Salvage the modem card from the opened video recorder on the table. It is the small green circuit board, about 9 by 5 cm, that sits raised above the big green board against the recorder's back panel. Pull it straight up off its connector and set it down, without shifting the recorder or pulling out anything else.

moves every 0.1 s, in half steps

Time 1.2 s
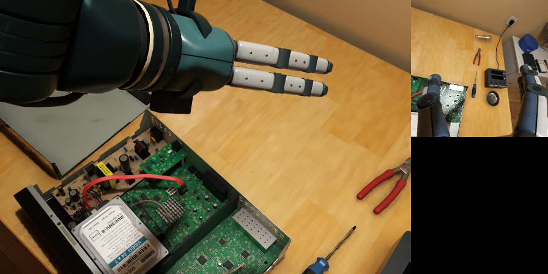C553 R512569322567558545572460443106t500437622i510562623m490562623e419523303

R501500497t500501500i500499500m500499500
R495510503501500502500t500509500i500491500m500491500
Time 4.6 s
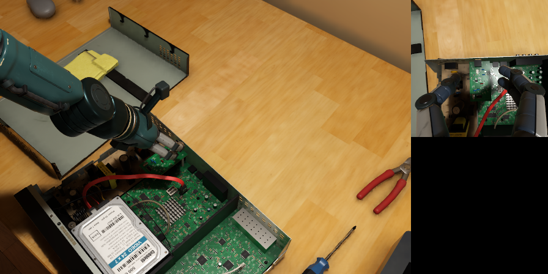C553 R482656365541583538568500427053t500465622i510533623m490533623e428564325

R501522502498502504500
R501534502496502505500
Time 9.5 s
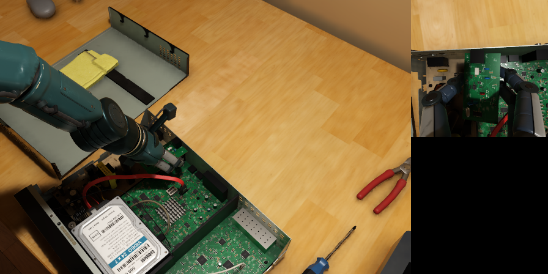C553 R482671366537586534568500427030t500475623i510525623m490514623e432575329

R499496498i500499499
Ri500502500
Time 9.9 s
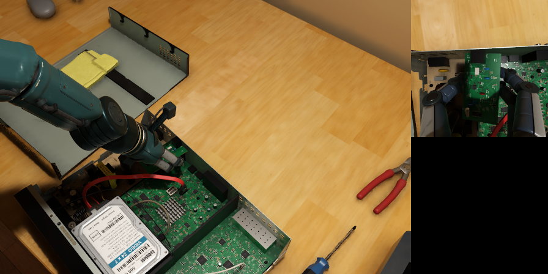C553 R482671366537587534568500427030t500475623i510525623m490514623e432575330

hold
Re492504495
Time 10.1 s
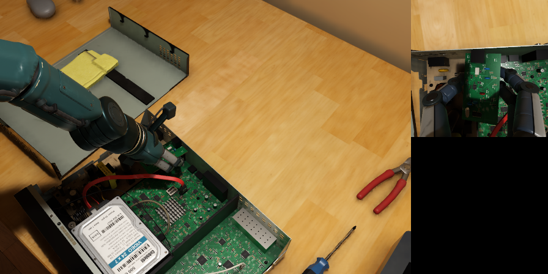C553 R482671366537587534568500427030t500475623i510525623m490514623e432575329

Ri500501500
hold
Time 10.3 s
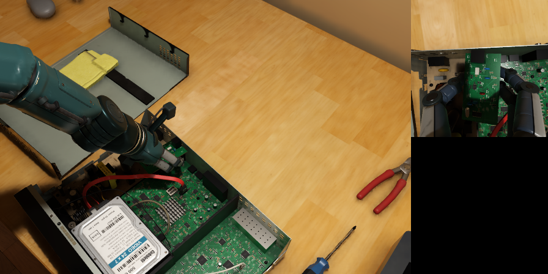C553 R482671366537587534568500427030t500475623i510526623m490514623e431576329

hold
hold
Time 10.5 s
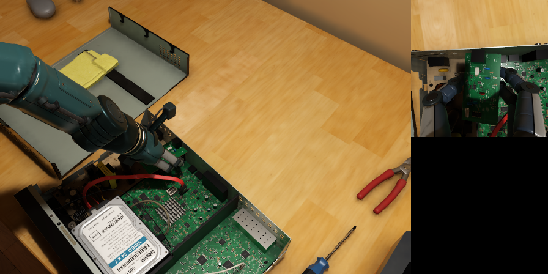C553 R482671366537587534568500427030t500475623i510526623m490514623e432576329

hold
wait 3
R497496502e488504495
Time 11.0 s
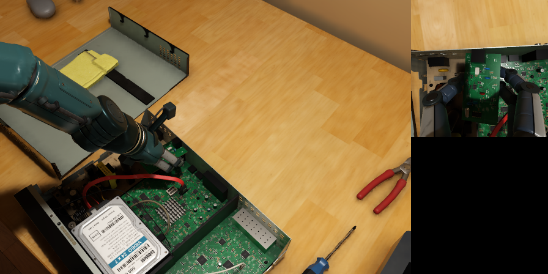C553 R482671366537587534568500427030t500475623i510526623m490514623e432576329

R491492505
R485484506e480496498
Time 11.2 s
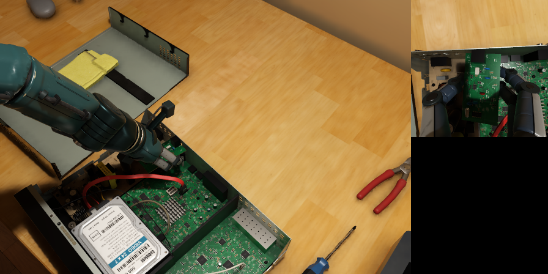C553 R481670367537587534568500427030t500475623i510526623m490514623e430576329

R484474507e475490496
R484462505e473478493
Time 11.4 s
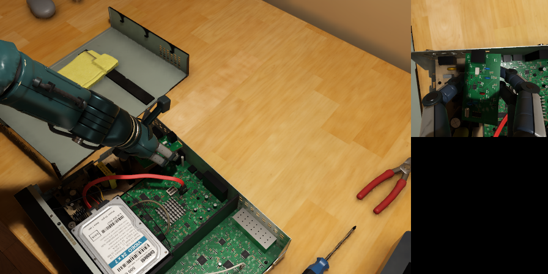C553 R479667368537587534568500427030t500475623i510526623m490514623e427575328

R490452506e474472492
R509452515e494470506
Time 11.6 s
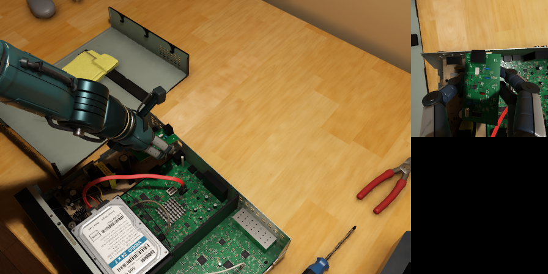C553 R478662369537586534568500427030t500475623i510526623m490514623e424572327

R530458527
R544474539498500504500
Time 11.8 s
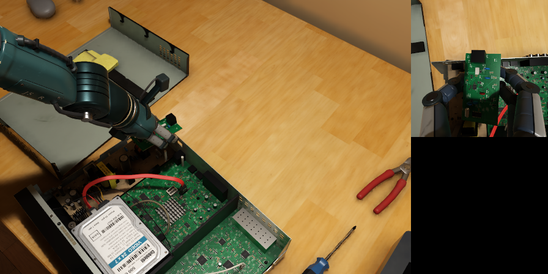C553 R481657372537586534568500427030t500475623i510526623m490514623e426568329

R552490548495500508500
R556498551493500509500
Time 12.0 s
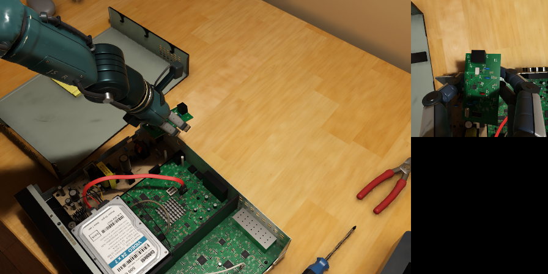C553 R487656377535588532568500426030t500475623i510526623m490514623e433566335

R554504547492500510500
R552514544490500511500
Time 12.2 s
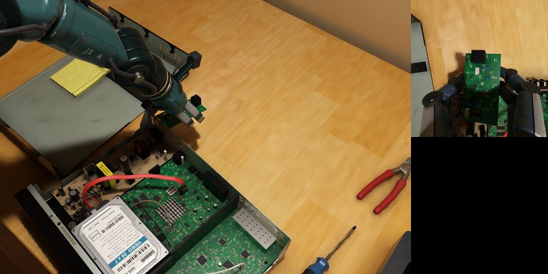C553 R493657383531591529568500426030t500475623i510526623m490514623e441567341

R543530537490500511500
R525550522493500511500
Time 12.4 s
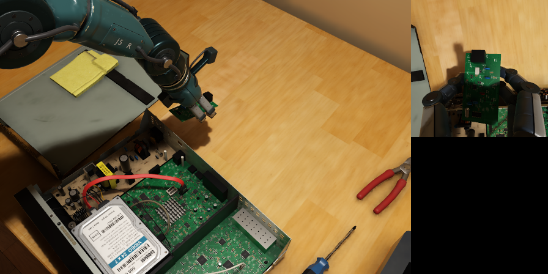C553 R498661387527593524568499426030t500475623i510526623m490514623e447573344

R510562508493500511500
R501562502493500509500
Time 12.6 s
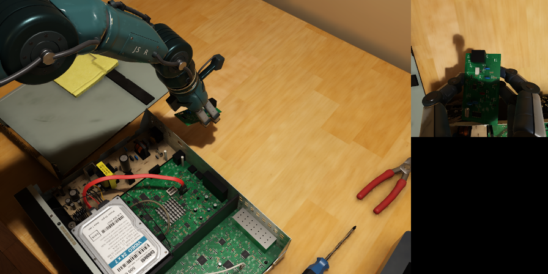C553 R499668389523595521568500426030t500475623i510526623m490514623e450581345

R500554500494498506500
R499544498496500505500
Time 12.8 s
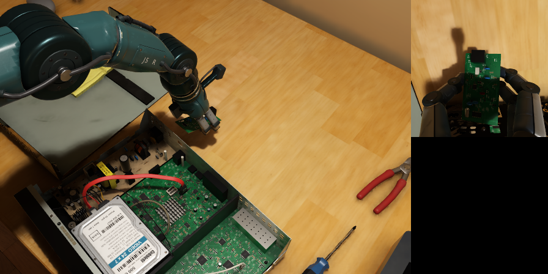C553 R499674389521596518568499427030t500475623i510526623m490514623e452587345

R499536498499500503500
R499526498
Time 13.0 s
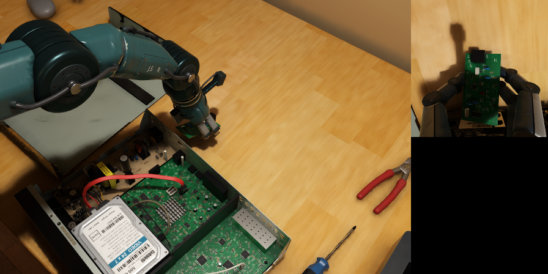C553 R499679389519597517568500426030t500475623i510526623m490514623e453592345

R499518498
R500512496
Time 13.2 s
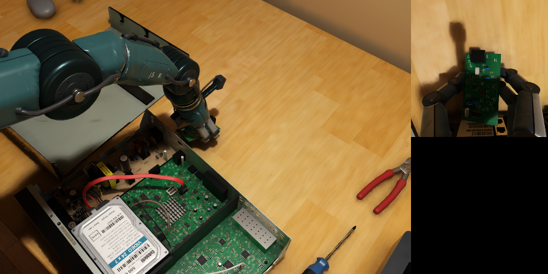C553 R499681389519596518568500427030t500475623i510526623m490514623e454595344

R500506496
hold
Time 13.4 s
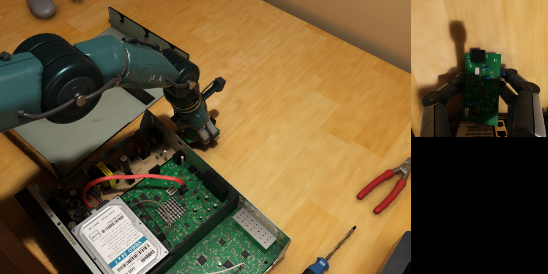C553 R499682389519596518568500427030t500475623i510526623m490514623e454596344

R499500498
hold
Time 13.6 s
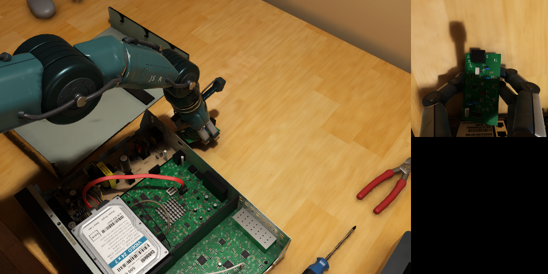C553 R499682389520596518568500427030t500475623i510526623m490514623e454596344

hold
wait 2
Rt500499500i500501500m500501500
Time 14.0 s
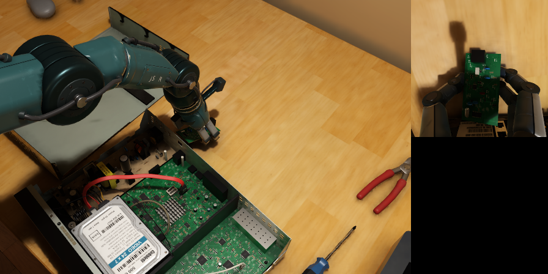C553 R499682389520596518568500427030t500475623i510526623m490514623e454596344

Rt500497500i500503500m500502500
Rt500496500i500504500m500504500
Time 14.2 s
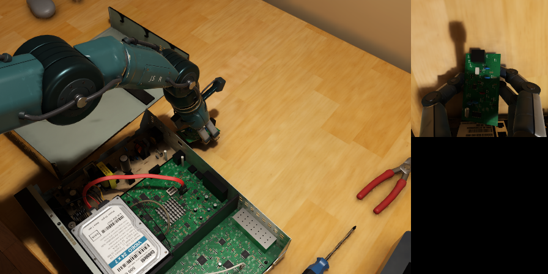C553 R499682389520596518568500427033t500474623i510528623m490515622e454596344

Rt500495500i500505500m500505500
R500498496t500489499i500512500m500522500
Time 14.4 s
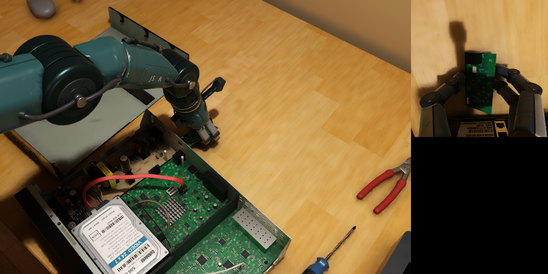C553 R499682389520596518568500427038t500471623i510530623m490517622e454596344

Rm500528500
Ri500506500m500528499
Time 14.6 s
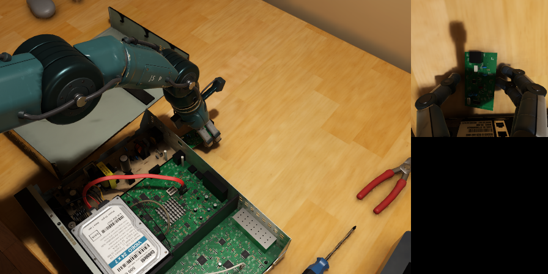C553 R499682389520596518568500427057t500464622i510538623m490533623e454596344

Rt500497500i500501500m500522498
Ri500498500
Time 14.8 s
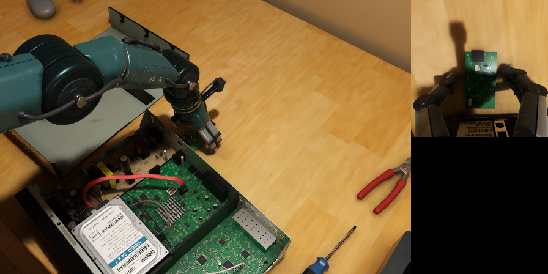C553 R499682389519596518568500427065t500463622i510538623m490546622e454596344

Rm500498500
Ri500499500m500491502
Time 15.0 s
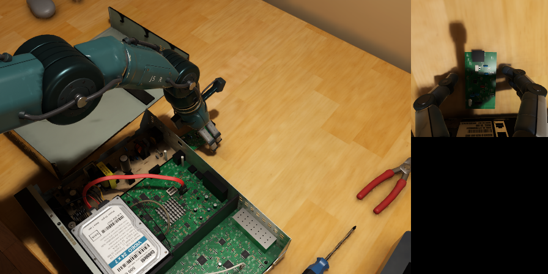C553 R499682389519596518568500427065t500462622i510537623m490546621e454596344

Rm500489502
hold
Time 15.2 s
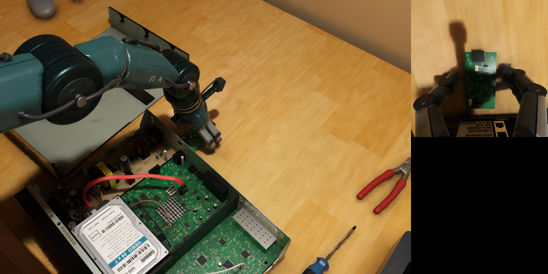C553 R499682389520596518568500427062t500462622i510537623m490540623e454596344

Rm500495501
Rm500496500
R499494498m500496500
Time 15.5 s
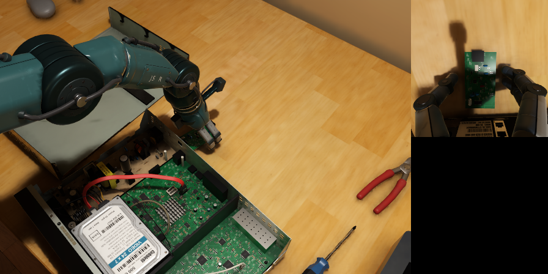C553 R499682389520596518568500427061t500462622i510537623m490538623e454596344

R499486498m500496500
R500474496503500498500m500499500
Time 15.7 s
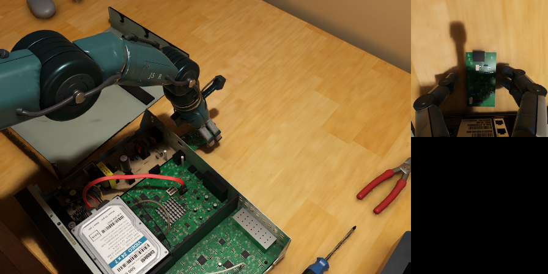C553 R499680389520596518568500427060t500462622i510537623m490536623e454595344

R498462497508500493500e482458506
R495446496512500488500m500501500e474444504
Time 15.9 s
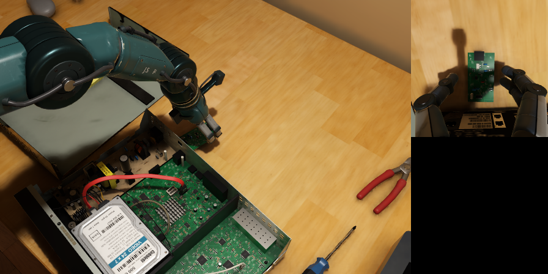C553 R499676389523595522568500427060t500462622i510537623m490536623e452590345

R494432494516500484500e465432495
R495424491518500480500
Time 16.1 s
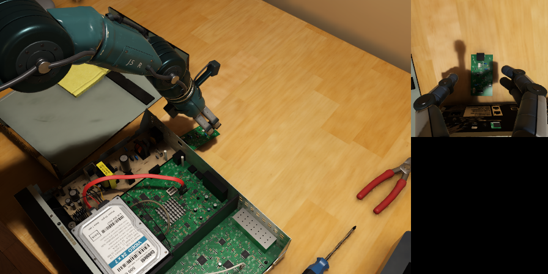C553 R498667389529591528568501427060t500462622i510537623m490536623e448582344

R494424490518500480500
R493434488515500482500
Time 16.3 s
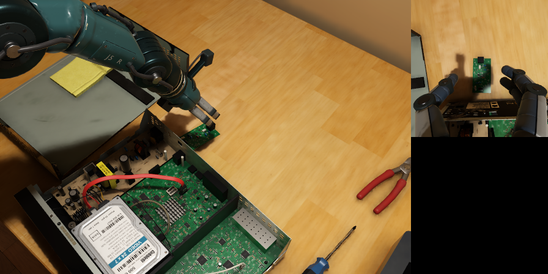C553 R498659388536587534568500427060t500462622i510537623m490536623e444574342

R494450490511500487500
R497468490507500491500
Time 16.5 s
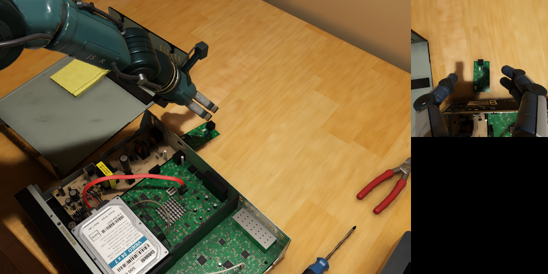C553 R497654388540584537568500427060t500462622i510537623m490536623e439570340

hold
R501496497502502499500
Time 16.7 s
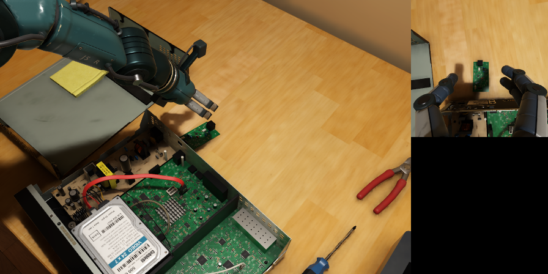C553 R497653387541583538568500427060t500462622i510537623m490536623e438570339

R501500497
hold
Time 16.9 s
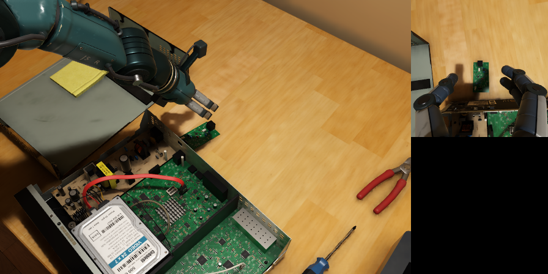C553 R497653387541583538568500426060t500462622i510537623m490536623e438570339

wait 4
R500498496
hold
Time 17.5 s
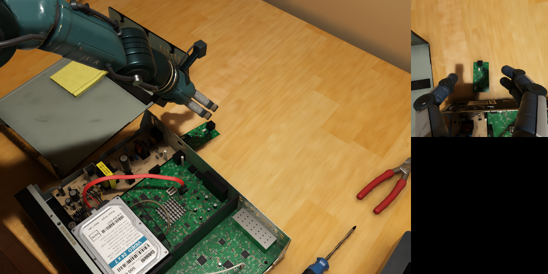C553 R497653387541583538568500426060t500462622i510537623m490536623e438570339

hold
hold
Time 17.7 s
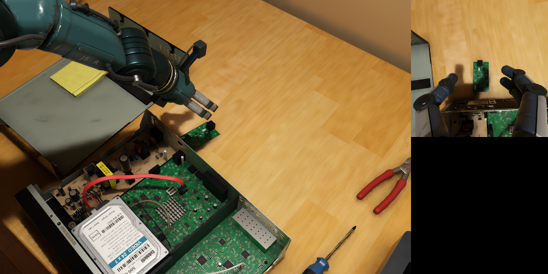C553 R497653387541583538568500426060t500462622i510537623m490536623e438570339

hold
hold
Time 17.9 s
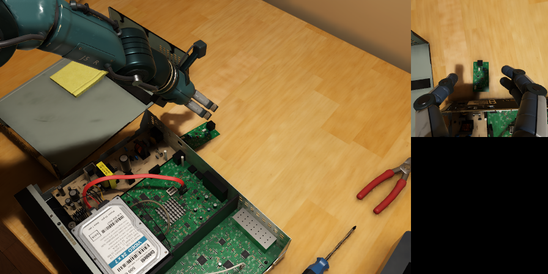C553 R497653387541583538568500426060t500462622i510537623m490536623e438570339

hold
hold
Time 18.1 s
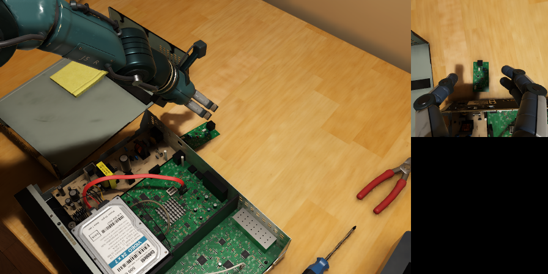C553 R497653387541583538568500426060t500462622i510537623m490536623e438570339

hold
